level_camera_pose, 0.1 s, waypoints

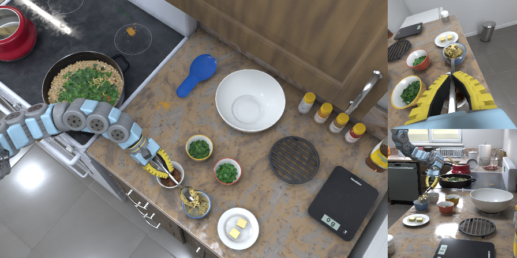R -101 1271 370, 63 61 -49, -60 -2 -80, 2. Base. Camera 1375, -1 92 38, 100 1 0
R475818342563561451440498420002 B500500500

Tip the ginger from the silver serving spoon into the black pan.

R475818342563561451440498420001
